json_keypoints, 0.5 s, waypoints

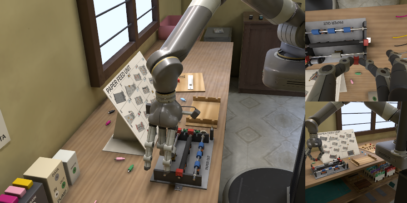R 418 549 108, -1 3 -100, 1 100 3, 11, tips 0 -18 175, 30 95 176, 0 16 178, -30 98 175. Base. Camera 146 1275 686, 35 -81 -46, -93 -37 -6
{"arm": {"points": [419.5, 545.2, 228.1, 418.0, 533.7, 107.7, 418.2, 564.3, 108.7], "thumb": [0.0, -17.9, 175.5], "index": [30.3, 94.8, 176.1], "middle": [0.0, 16.1, 177.5], "ring": [-30.3, 98.2, 175.3]}, "base": [0.0, 0.0, 0.000]}

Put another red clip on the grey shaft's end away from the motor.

{"arm": {"points": [418.7, 584.4, 206.4, 418.7, 579.1, 86.1, 416.5, 599.0, 86.9], "thumb": [0.0, -8.9, 172.0], "index": [30.3, 94.6, 176.3], "middle": [0.0, 1.4, 171.8], "ring": [-30.3, 97.9, 175.4]}, "base": [0.1, 0.0, 0.000]}
